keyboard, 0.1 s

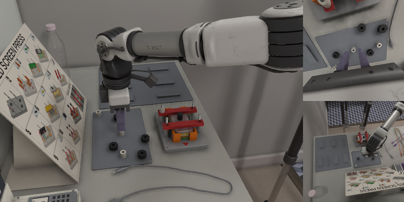R -83 473 582, 0 100 0, 16 0 -99, 29. Base. Camera 1268, 0 57 82, 100 0 0

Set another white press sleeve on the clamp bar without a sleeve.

> f1
